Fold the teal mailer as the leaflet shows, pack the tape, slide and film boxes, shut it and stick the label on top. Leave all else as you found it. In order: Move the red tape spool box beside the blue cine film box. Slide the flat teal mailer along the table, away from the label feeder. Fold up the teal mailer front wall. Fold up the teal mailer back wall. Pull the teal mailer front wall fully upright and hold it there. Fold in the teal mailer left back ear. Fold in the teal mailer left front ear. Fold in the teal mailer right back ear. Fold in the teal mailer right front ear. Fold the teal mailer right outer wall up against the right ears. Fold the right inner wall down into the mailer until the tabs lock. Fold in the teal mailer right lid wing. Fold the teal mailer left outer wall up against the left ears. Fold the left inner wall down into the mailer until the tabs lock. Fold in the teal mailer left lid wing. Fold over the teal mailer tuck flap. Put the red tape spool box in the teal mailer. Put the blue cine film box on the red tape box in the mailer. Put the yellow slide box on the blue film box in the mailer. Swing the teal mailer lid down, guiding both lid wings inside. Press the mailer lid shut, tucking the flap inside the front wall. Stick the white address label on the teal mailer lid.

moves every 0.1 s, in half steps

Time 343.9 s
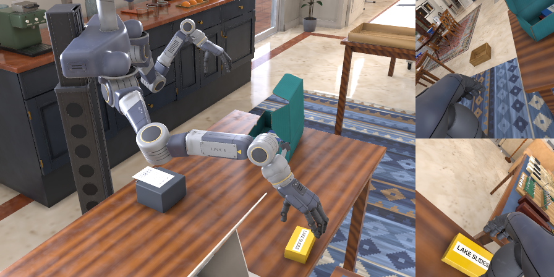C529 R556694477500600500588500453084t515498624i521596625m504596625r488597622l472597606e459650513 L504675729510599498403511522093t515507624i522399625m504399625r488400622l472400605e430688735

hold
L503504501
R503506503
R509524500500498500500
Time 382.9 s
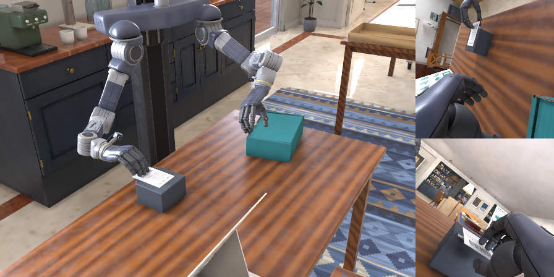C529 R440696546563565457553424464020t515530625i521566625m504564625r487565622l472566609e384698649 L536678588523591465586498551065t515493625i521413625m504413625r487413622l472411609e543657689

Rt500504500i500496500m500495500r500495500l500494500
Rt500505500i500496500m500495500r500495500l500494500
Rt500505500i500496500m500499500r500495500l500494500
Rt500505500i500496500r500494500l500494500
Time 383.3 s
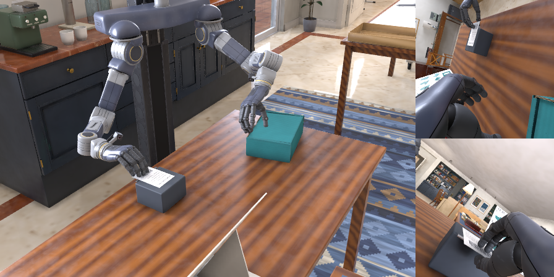C529 R440695546563564457553424464012t515534625i521562625m504560626r487559622l472559610e384698649 L536678588523591465586498551065t515493625i521413625m504413625r487413622l472411609e543657689

Rt500505500i500495500m500500499r500494500l500495500
Rt500505500i500495500r500497500
Rt500504499i500499500l501500500
Rt500508497i500497498m500498499l500502500
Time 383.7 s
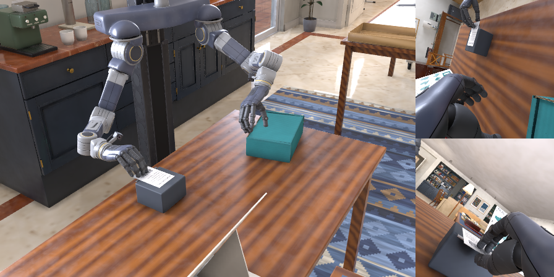C529 R440695546563564457553423464008t515537625i521558626m504560625r487556623l472553610e384698649 L536678589523591465586498551065t515493625i521413625m504413625r487413622l472411609e543657688

Rt500509497i500496498r501497498
R503504501500500500500i500495499m500497500r501496498
Ri500495499
Ri499494498
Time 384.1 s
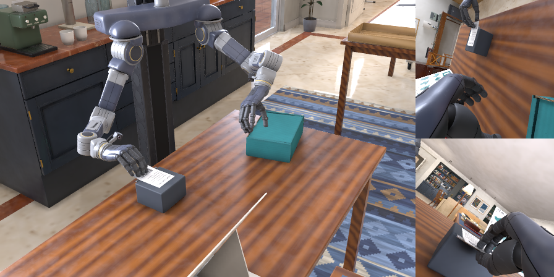C529 R440695546564564457553423464003t515541624i521558626m504559625r488556622l472555610e384698649 L536678589523591465586498551065t515493625i521413625m504413625r487413622l472411609e543657688

Rt501507498i499494498m500497499
Rt501508498i499494498
Rt501509497i500493498
Rt501509496i500492497m500496498
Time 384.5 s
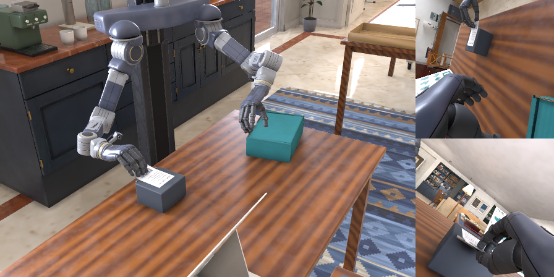C529 R440695546564564457553423464002t515542624i521558625m504559625r488556622l472556610e384698649 L536678589523591465586498551065t515493625i521413625m504413625r487413622l472411609e543657688

Rt501510496r500496498
Ri499491497m501495498
Ri499492497
Rt501508497
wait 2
R501506502
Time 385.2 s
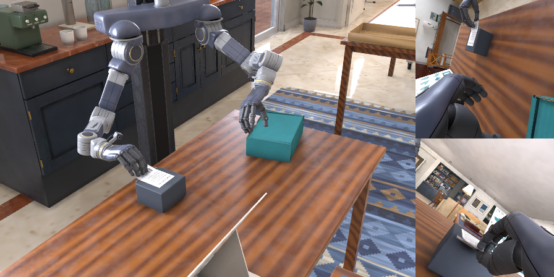C529 R440695546564564457553423465000t515543623i521557625m504558625r487555622l472556610e384698649 L536678589523591465586498551065t515493625i521413625m504413625r487413622l472411609e543657688

R497500503
R493488508
R487470510
R484452514
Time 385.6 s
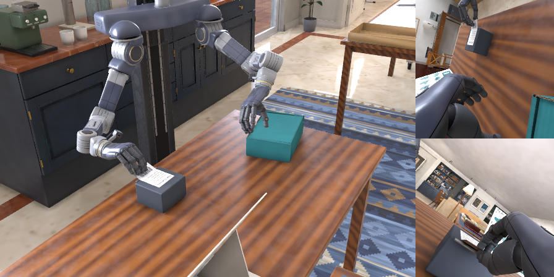C529 R439692546564564457553423464000t515544623i520555624m505556624r487554621l472556610e383698649 L536678588523591465586498551065t515493625i521413625m504413625r487413622l472411609e543657689

R484436514r501500500
R488428512502500504500r500501501e468476484
R491424509505500506500e459466477
R491424509506500508500t502507498e459458472
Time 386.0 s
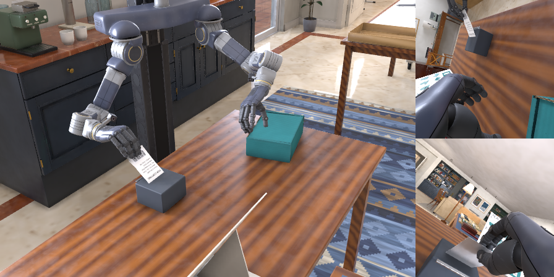C529 R435677548562567458555425462000t515544623i520555624m505556624r488553621l472556610e377693647 L536678588523591465586498551065t515493625i521413625m504413625r487413622l472411609e543657689

R492424510506500508500r500499500e460454470
R492432510506500508500
R494458507
R499486503501500502500
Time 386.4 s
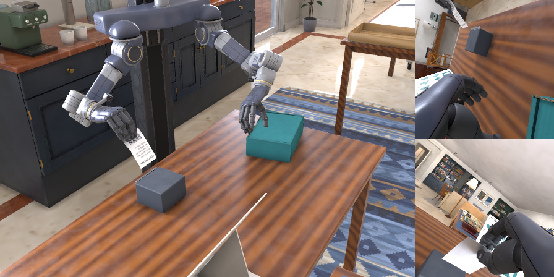C529 R434663550558572461559430460000t515544623i520555624m505556624r488552621l472556610e370685642 L536678588523591465586498551065t515493625i521413625m504413625r487413622l472411609e543657689

R501500502
hold
hold
Rm500497498r500499500l500499500 Lt516493501i501490499m500496501r500499500
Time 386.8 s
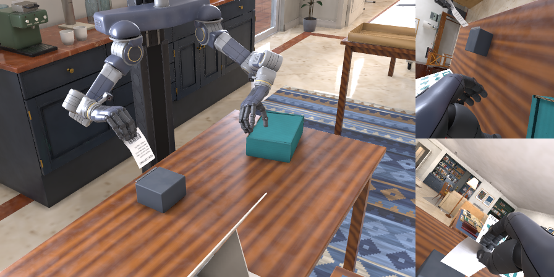C529 R434663550558572461559430459000t515544623i520555624m505556624r488552621l472556610e370685642 L536678588523591465586498551065t515493625i521413625m504413625r487413622l472411609e543657689

Lt543469494i502474494m500482501r499489499l499497499
Lt553445477i504456481m500459494r498472496l495486494
Lt534429460i504462479m500450485r496453483l492479488
Lt498433456i503474481m501462482r496461482l490476482
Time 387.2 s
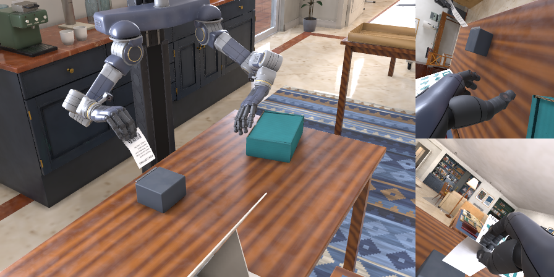C529 R434663550558572461559430459000t515544623i520555624m505556623r488552621l472555610e370685642 L536678588523591465586498551059t568452611i524376613m504381624r486391620l469401606e543657689

Lt485459472i502488489m501481487r498479486l493480482
Lt485482488i501494493m500490491r499490491
Lt492494497m500493493r499493493l498493492
R505500506 L503502507500498500500t495497499m500495495
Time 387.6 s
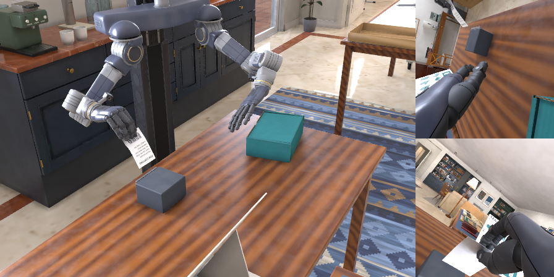C529 R434663550558572461559430459000t515544623i520555624m505556623r488552621l472555610e370685642 L536678588523591465586498551030t559398575i527357597m504349604r482357599l461380589e543657689

R528500518500498500500 L515506528500492504500i500499500
R557502534500496500500 L529510555500484511500
R586502549498496501500e512510501 L544516579501474517500
R605500558498494501500 L554520596501468522500
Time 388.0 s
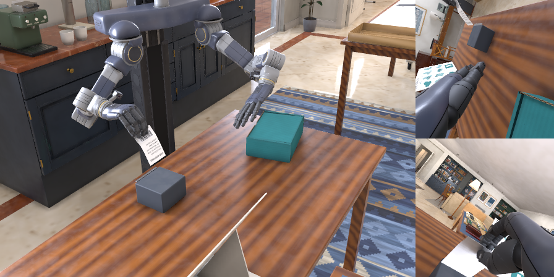C529 R445664556558572462560430461000t515544623i520555624m505556623r488552621l472555610e372687643 L542680599520592468579504561030t555396575i527356597m504346602r482355597l461380589e548665698

R611500562500494500500 L558522603501466522500
R612502563500494500500 L559522605502466523500
R611502562500494500500e526504480 L559522605504466523500e506552587
R611502562500494500500e530500473 L559522605504464523500e499546584
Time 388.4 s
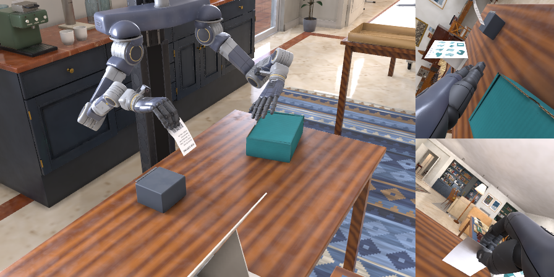C529 R469664569560572465562431463000t515544623i520555624m505556623r488552621l472555610e378690641 L554684621512595472559516579030t555396575i527356597m504346602r482355597l461380589e551679718

R612502563500494500500e541502468 L559522605504464523500e490544579
R612504563500494500500e553506467 L559522605504466523500
R613502561499494498500e563506465 L558522603503466521500
R611502562499494498500e571504468 L554522601503468521500
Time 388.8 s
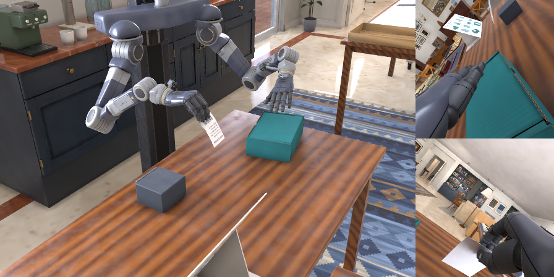C529 R494664583561572468564431466000t515544623i520555624m505556623r488552621l472555610e389691635 L566689644503597475533522592030t555396575i527356597m504346602r482355597l461380589e547689735

R611504562500494500500 L545520585502472519500
R610504560500494500500 L533514564501480513500
R610504560500496500500 L518508536501490506500
R610502560499496498500 L505504511501496502500
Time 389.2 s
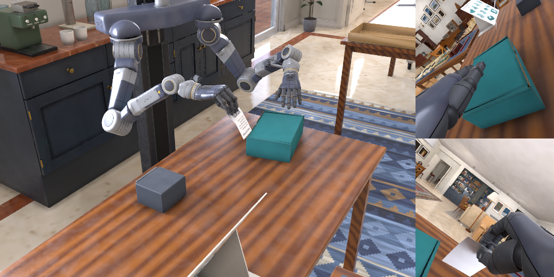C529 R519665596562572471565431469000t515544623i520555624m505556623r488552621l472555610e407692629 L574692658496597475516525596030t555396575i527356597m504346602r482355597l461380589e542694742

R610500560497494499500e590484481
R609502562497494499500e589478484
R609502562499494498500 L498500501
R606502560499494498500
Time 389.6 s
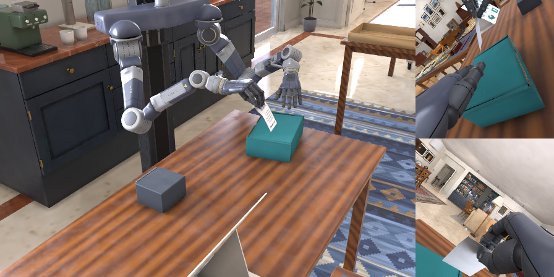C529 R544665609564572473566431472000t515544623i520555624m505556623r488552621l472555610e427689627 L574692658497597476515524596030t555396575i527356597m504346602r482355597l461380589e542694742

R588502550500494500500
R567502538
R535500519499498498500
R510500507
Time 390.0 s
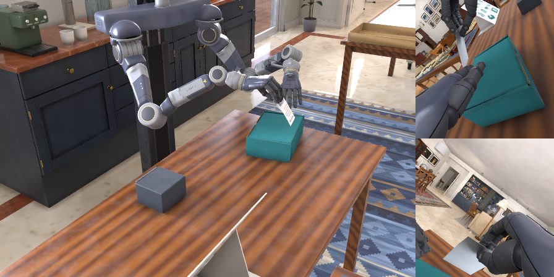C529 R559665618564572475568431474000t515544623i520555624m505556623r488552621l472555610e439685629 L574692658497597476515524596030t555396575i527356597m504346602r482355597l461380589e542694742

hold
hold
hold
hold
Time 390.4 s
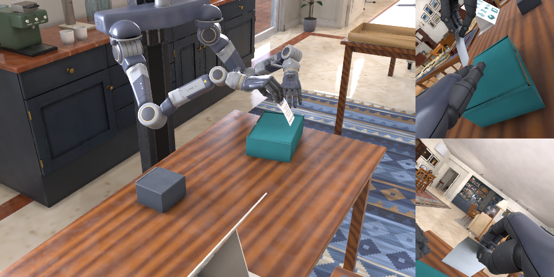C529 R559665618565572475567430474000t515544623i520555624m505556623r488552621l472555610e439685629 L574692658497597476515524596030t555396575i527356597m504346602r482355597l461380589e542694742

R496500500
R493500499
hold
hold
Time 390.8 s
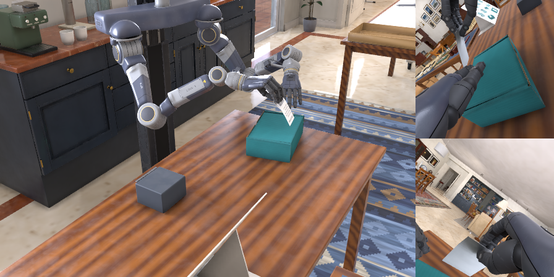C529 R559665617565572475567430474000t515544623i520555624m505556623r488552621l472555610e439685629 L574692658497597476515524596030t555396575i527356597m504346602r482355597l461380589e542694742

hold
R499526498500502500500
R501550497500504500500
R496552502500504500500e490520516
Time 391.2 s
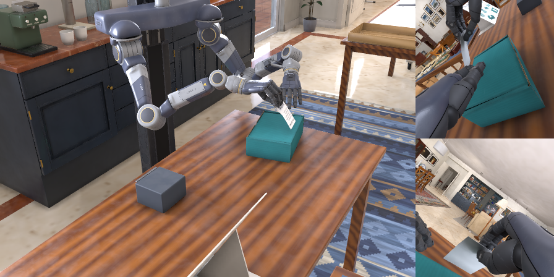C529 R559670617564572474567431473000t515544623i520555624m505556623r488552621l472555610e438688631 L574692658497597476515524596030t555396575i527356597m504346602r482355597l461380589e542694742

R489540505
R477532508
R470532511
R470534511
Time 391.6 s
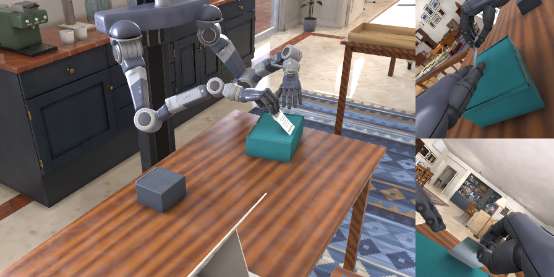C529 R556677618564572474567430473000t515544623i520555624m505556623r488552621l472555610e433693635 L574692658496597476515524596030t555396575i527356597m504346602r482355597l461380589e542694742

R474538510i500493498
R477540508
R482538508
R489524505
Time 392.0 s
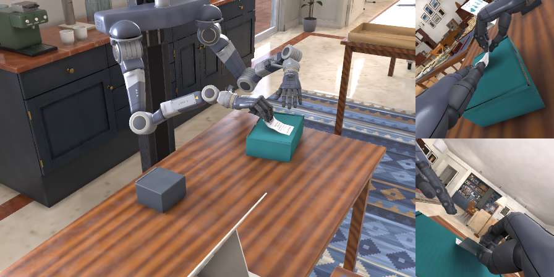C529 R551686620564572474567430473000t516543623i521555625m505556623r488552621l472555610e427698641 L574692658497597476515524596030t555396575i527356597m504346602r482355597l461380589e542694742

R496510502
hold
hold
R495500502 L491508471500506500500
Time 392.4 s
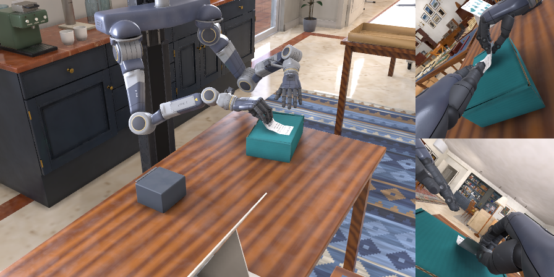C529 R550687620564572474567431473000t516543623i521555625m505555623r488552621l472555610e427699641 L574692658497597476515524596030t555396575i527356597m504346602r482355597l461380589e542694742

R492500506500498500500 L484514441500510500500
L479518424500512500500
L478522422500514500500
L480534437500512500500
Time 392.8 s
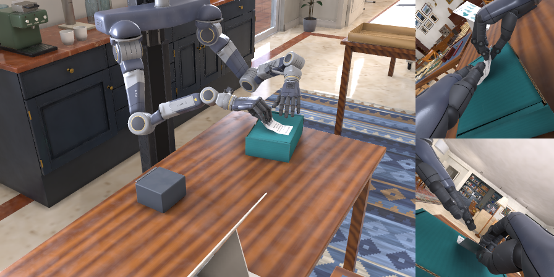C529 R550687621564572474567431474000t516543623i521555625m505555623r488552621l472555610e426699641 L570696644494597477524524594030t555396575i527356597m504346602r482355597l461380589e545691734

L486544456499508498500
L493544479
L498538495
L498532501
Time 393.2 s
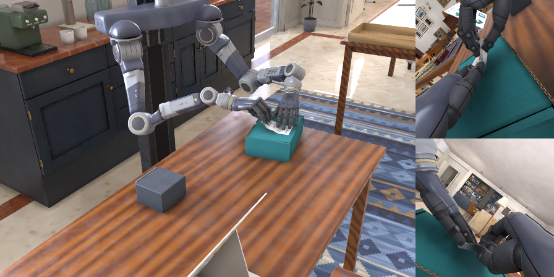C529 R550687621564572474567431473000t516543623i521555625m505555623r488552621l472555610e426699641 L569705637493597477527524593030t555396575i527356596m504346602r482355597l461380589e544691732

L496528502i500500499
L496522502r500499499
Li501503504
Li501503504m500504504l499498497
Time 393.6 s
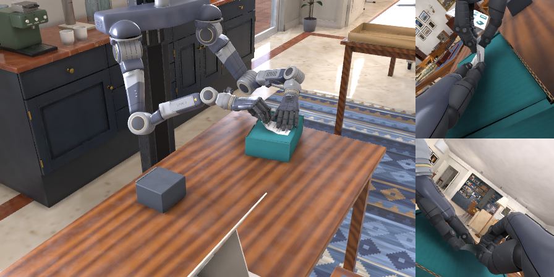C529 R550687621564572474567431473000t516543623i521555625m505555623r488552621l472555610e426699641 L569707637493596474527527592033t555396575i526353591m505344598r482353595l461379588e542693732

Li501504505m499504505l499498497
Rt501506498i500495498m500498500r500499500 Li501505506m499505506r501502502l499498496
Rt500502499i500498499m500499500r500499500 Ll499497496
Rt500499500i500501500m500501500r500501500l500501500 Li501505507m499506507r500502501
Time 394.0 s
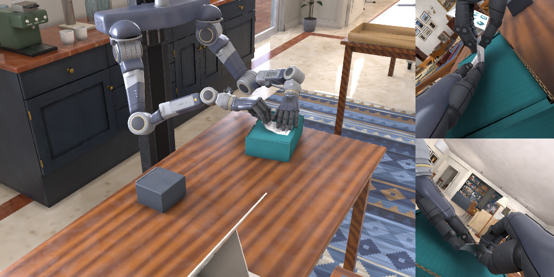C529 R550687621564572474567431473000t516543624i521555625m505555624r488551621l472555610e426699641 L569707637493596473527527592033t555396575i527353592m505344599r482353595l461379587e542693732

Rt500498500i500502500m500503500r500503500l500503500 Li500506507m499507507r500504503
Rt500497500i500504500m500504500r500505500l500504500 Li500507508m499507508
Rt500497499i500505500m500505500r500505500l500505500 Li500508509r500501501
Rt500485500i500512501m500513501r500516500l499513500
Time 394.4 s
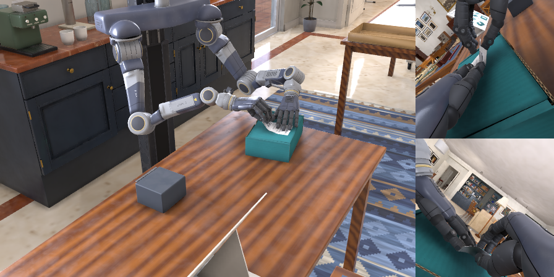C529 R550687621564572474567431473006t516537624i521558625m505559623r488556621l472559610e426699641 L569706637493596473527528592031t555396575i527355594m505345600r482355596l460378587e542693732

Rt499474500i500519501m500521502r500518500l500520500 Li500508509m499507508
Rt499472498i500517500m500516501l500517500 Lr500501502
Rt499478498r500512500l501512499 Li500508508m499508509
Rt499485497i500504500 Li498508508m497508509r500502503
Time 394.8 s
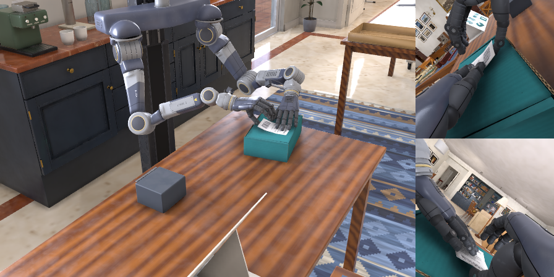C529 R550687621565572474567430474051t516512623i521578625m505578625r488575621l472580610e426699641 L568706637493596473528528592030t555396575i528357597m506345600r482354596l460378587e542693732

Lr500504505
Rt499494499 L502516504
Rt499497501 Li498506506m496508508
Rt499499501m499501501
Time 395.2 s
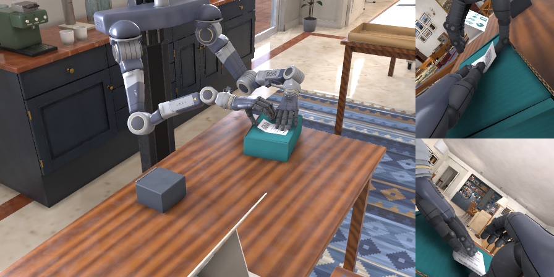C529 R549686621565572474567430474057t515507622i521579626m505579625r488579621l473582609e426699641 L568706637493596473528528592029t555396575i528358598m506346601r482355598l460378587e542693732

Rt499501501 Li498506506m496508508
Rt499502500 Li498506506
Rt499503500 Lm496508509
Rt500503501 Li498505506m496509509r501503503
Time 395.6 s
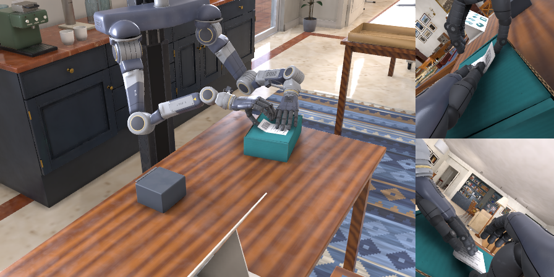C529 R549687621564572474567431473054t515510623i521579626m504580626r488580621l473582609e426699641 L568706637493596473528528592029t555396575i527358598m505346601r482355598l460378586e542693732

Rt500503501
Rt500503501 Li498505505
Rt500503500 Ll500499499
Li498504504r502502503l500498498
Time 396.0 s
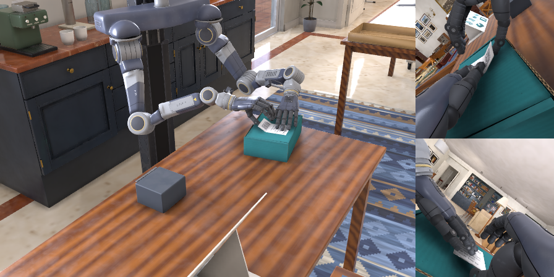C529 R549687621564572474567431473050t515514624i521579626m504580626r488580621l473582609e426699641 L568706637493596473528528592029t555396575i527358598m505346601r482356598l460378586e542693732

Rt500500501
R496502502 Lm496509509l499498498
R485502507 Li498504504r501502502
R473504512
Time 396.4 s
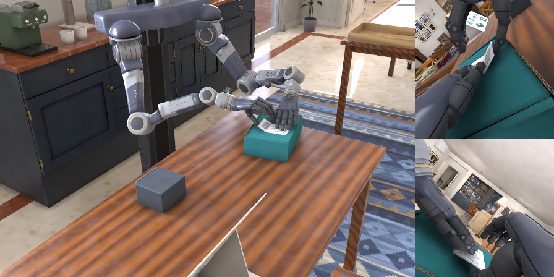C529 R548687622564572474567431473050t515514625i521579626m504580626r488580621l473582609e425700642 L568706637493596473528528592030t555396575i527357598m505346601r482355598l460376584e542693732

R467504515 Li497503504l500501501
R466502511 Lm496510510r502502503
R458488499 Li498503503
R457476482502498504500 L502514504509496500500r502502502
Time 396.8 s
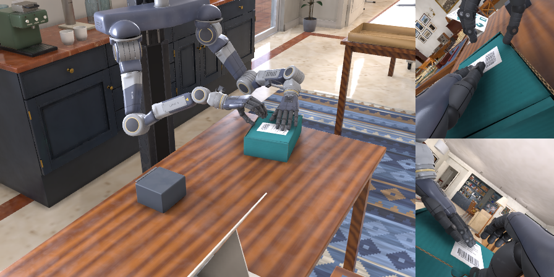C529 R540686623565572474567430473050t515515625i521579626m504580626r488580621l473582609e419703646 L568706637493596473528528592030t555396575i526357598m504346601r483355597l460377585e542693732

R479478459506490524500e503456424 L498496505509490500500i498503503r501502502
R508484439509480544500e542420384 L495478509509482500500m496510510
R531492433510474555500e578402390 L487480499509468500500i500501500m497508508r500501500
R543496439511472559500e603396418 L474490490507454501500i502498497m499506505r499497497
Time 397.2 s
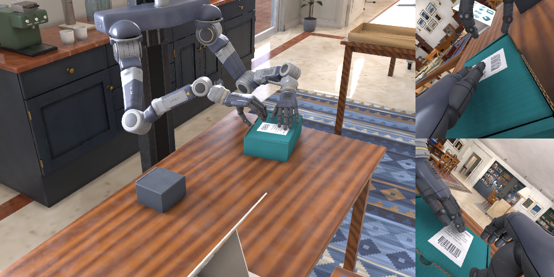C529 R539683613549586483583448478050t515514625i521579626m504580626r488580621l473582609e426689628 L568703638495597474519526595025t555396575i524360600m502353608r484359603l460377585e540694733

R542496448511474554500e603392440 L470494487504450500500i502497497m500502502
R536498458510478546500 L472498486502454499500m500501501
R530504460509482540500 L475502487500460500500i501499499r499497496
R526512464507484534500 L474502486500460500500m501498498
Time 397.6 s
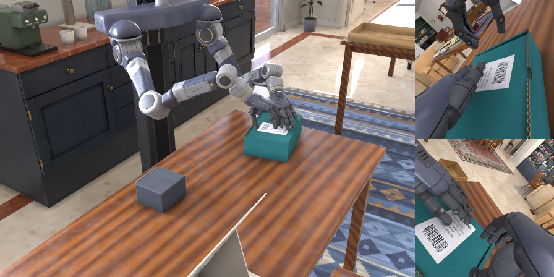C529 R547684602510599497599489494050t515514625i521579626m504580626r488580621l473582609e446667618 L562702634504597476483525595026t555396575i527357597m502354610r483356599l460377585e533699733

R517534475504490524500 L469502481502450499500m501497497
R509554485501494513500 L464502479502440499500m502495495e483504468
R501552493500498504500 L465500481500442500500m502494494
R497534499 L473498484499454498500
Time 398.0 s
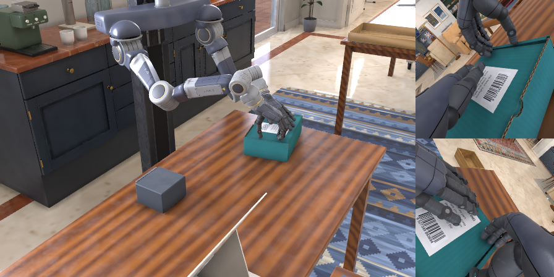C529 R550692598498600500600502500050t515514625i521579625m504579625r488580621l473582609e454661620 L555702630513597480447524581028t555396575i527357597m504349604r483357600l460377585e528701728

R496522500 L485500491499474498500
Rm501501500
Rt501500500 L502504499
hold
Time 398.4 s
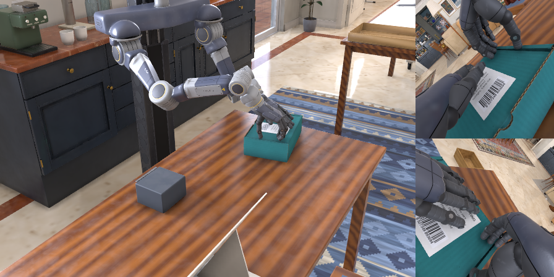C529 R550692598499600499600501500050t515514625i521578625m504579625r488580621l473582609e454661620 L553702629516597481438524574030t555396575i527357597m504347602r483357600l460377585e527701725

Ri500501500 L500506500
L500518500
Rt501501500i500502500 L498528501
L487526506
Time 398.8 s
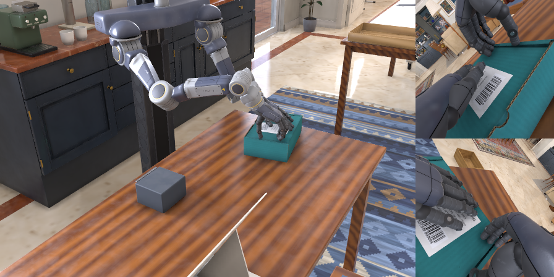C529 R550692598499600499600501500050t515514624i521579625m504579625r488580621l473582609e454661620 L553705629516597481438525575030t555396575i527357597m504346601r483356599l460377585e526702726

L473520512r500499498
L459516516r500500499
Rt501501500m499501501 L454512519r501504504
L452510520m500503504r500501500
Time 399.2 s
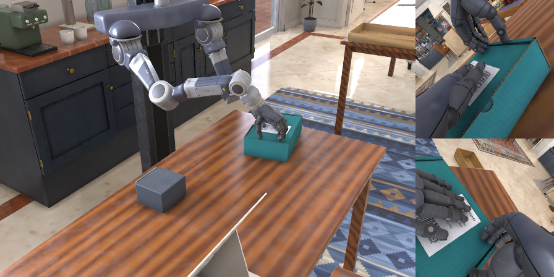C529 R550692598499600499600501500050t515514624i521579625m504579625r488580621l473582609e454661620 L546706632517596480438526574031t555396575i527356596m504344599r482355597l460377585e521704729

L452510520i499501501r501504504
R496520500 L450512520r501504503
Rt501502500i500503501 L452510520m501504504r501500498
L452510520m501504504r501500497
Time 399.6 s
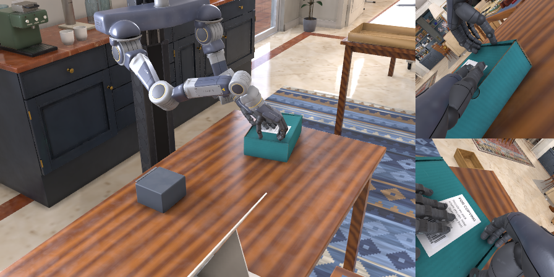C529 R550692598499600499600501500050t515514624i521579625m504579625r488580621l473582609e454661620 L537706636517596480438527574030t555396575i526357597m504345601r482356599l460377585e515706732

L452510520i501500500r501499496
L459500516i501500501r501501498
R495514498m500502500 L469486514m501505505r500497495
R488490492t502502500i500503500 L485470520r499499500
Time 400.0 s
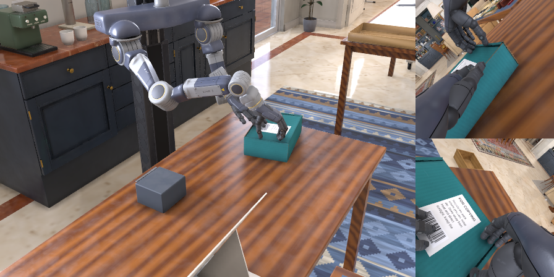C529 R550692598500600500600500500050t515514624i521579626m504579625r488580621l473582609e454661620 L529705639517597481438526574030t555396575i527356597m504347602r483355595l460377585e513707733

R473460484 L503454531i500500499m500501501r499499500
R447432469t500499500i500500499m500499500 L520444559i500500499m500498498e514496502
R421424457i500498500 L531440587i500500499m500497498r500502504e506500517
R421434457t499499500i500498500 L534442599e502500519
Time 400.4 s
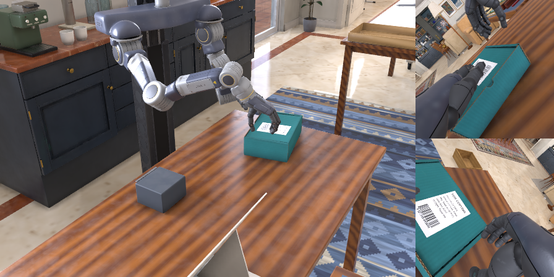C529 R539680591499600500600501500050t516515624i521581625m504580625r488580621l473582609e447658615 L532693651516597481438525574029t555396575i527357597m505347603r482354595l460377585e514707734

R439450466 L535446596r500501502
R469476481 L532454580m499500500
R490496493 L525466561
L513484534
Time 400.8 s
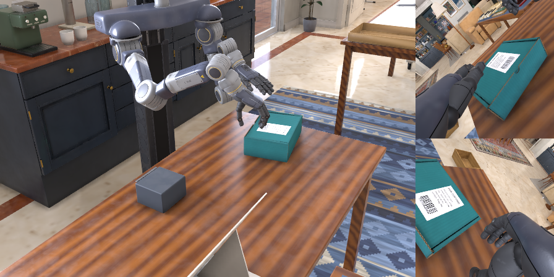C529 R531673586499600500600501500050t515515624i521580626m504580625r488580621l473582609e443656612 L539682668516597481438525574030t555396575i527357597m504346602r482355597l460377585e515707736

L501496513m500500499
R499500503 L499502503
hold
hold
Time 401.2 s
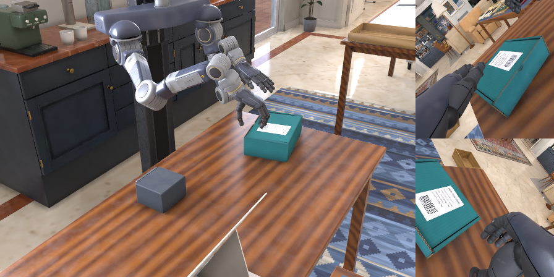C529 R531673587498600500600502500050t515515624i521580626m504580625r488580621l473582609e443656612 L539682670516597481438524575030t555396575i527357597m504346601r482355597l460377585e516707736

hold
R499502503 Lm500500501
hold
hold
hold
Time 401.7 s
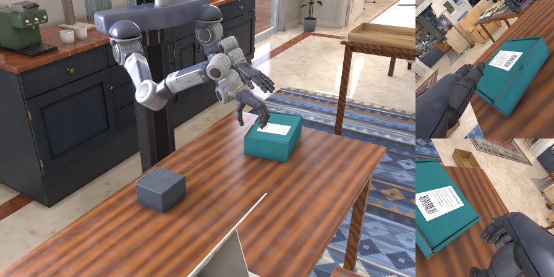C529 R531673587498600500600502500050t515515624i521580626m504580625r488580621l473582609e443656612 L539682670516597481438524575030t555396575i527357597m504346602r482355597l460377585e516707736

Lm500500499
hold
Lm500500499
hold
